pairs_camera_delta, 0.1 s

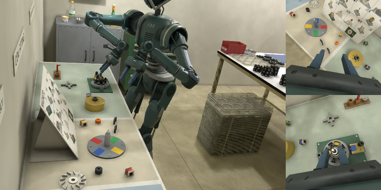R -266 -164 1859, -68 72 16, -27 -44 85, 26. L -87 -77 1480, -53 84 -11, -73 -39 56, 52. Base. Camera 1649, 14 -90 -42

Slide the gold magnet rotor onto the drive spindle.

R: position x=-4 y=-37 z=-4 rotation rx=+0.5 ry=-0.3 rz=-0.4 | L: position x=-36 y=+9 z=+39 rotation rx=-0.7 ry=+7.8 rz=+3.4
